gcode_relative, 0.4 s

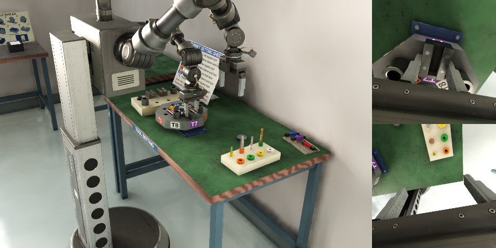R 384 -425 352, 0 0 -100, 0 -100 0, 110. L 425 -79 101, 0 0 -100, -100 3 0, 45. Base. Camera -513 -1501 889, 48 75 -45, 84 -54 0

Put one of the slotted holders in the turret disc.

T2 G91 G1 X-0.1 Y1.0 Z-3.3 A0.0 B0.0 C0.0 S35.1
